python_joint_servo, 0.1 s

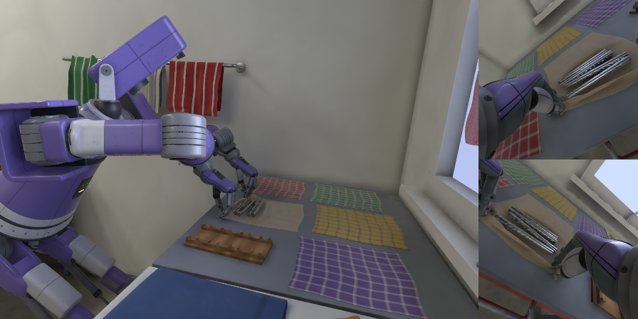R joints 133 6 -104 116 -124 95 -59, 457 71 795, 4 -1 -100, 99 -15 4, 0, tips 15 42 124, 22 53 126, 2 47 125, -12 47 121. L joints 70 70 -34 126 54 -71 39, 504 263 795, 1 0 -100, -99 16 -1, 0, tips 14 -48 124, 22 -49 125, 6 -47 125, -13 -47 122. Torso joints 260. Base. Camera 593 -818 1157, -11 97 -21, 99 12 6
right.servo_j([2.328, 0.113, -1.813, 2.026, -2.159, 1.655, -1.036])
right.gripper.move(0.000)
right.move_thumb(0.015, 0.042, 0.124)
right.move_index(0.022, 0.053, 0.126)
right.move_middle(0.002, 0.047, 0.125)
right.move_ring(-0.012, 0.047, 0.121)
left.servo_j([1.228, 1.215, -0.591, 2.196, 0.947, -1.238, 0.678])
left.gripper.move(0.000)
left.move_thumb(0.014, -0.048, 0.124)
left.move_index(0.022, -0.049, 0.125)
left.move_middle(0.006, -0.047, 0.125)
left.move_ring(-0.013, -0.047, 0.122)
torso.move(0.260)
base.move(0.000, 0.000, 0.000)

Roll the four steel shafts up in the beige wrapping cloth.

right.servo_j([2.326, 0.113, -1.816, 2.025, -2.160, 1.653, -1.036])
right.move_thumb(0.018, 0.071, 0.111)
right.move_index(0.020, 0.034, 0.118)
right.move_middle(0.005, 0.038, 0.121)
right.move_ring(-0.012, 0.047, 0.122)
left.servo_j([1.222, 1.217, -0.594, 2.198, 0.946, -1.236, 0.680])
left.move_thumb(0.019, -0.075, 0.111)
left.move_index(0.019, -0.031, 0.117)
left.move_middle(0.005, -0.039, 0.121)
left.move_ring(-0.013, -0.048, 0.122)
